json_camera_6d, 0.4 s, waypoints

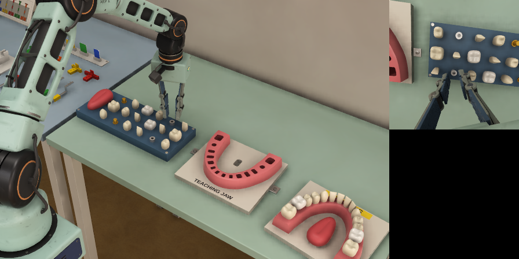R -65 -53 1514, -1 76 64, -98 -15 16, 23. Base. Camera 1002, 1 -77 -64
{"arm": {"position": [-0.065, -0.053, 1.514], "rotation": [-0.221, 0.627, -0.747, -0.975, -0.149, 0.163], "gripper": 0.023}, "base": [0.000, 0.000, 0.000]}

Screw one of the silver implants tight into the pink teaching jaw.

{"arm": {"position": [-0.066, -0.033, 1.529], "rotation": [-0.221, 0.627, -0.747, -0.975, -0.150, 0.162], "gripper": 0.000}, "base": [0.000, 0.000, 0.000]}
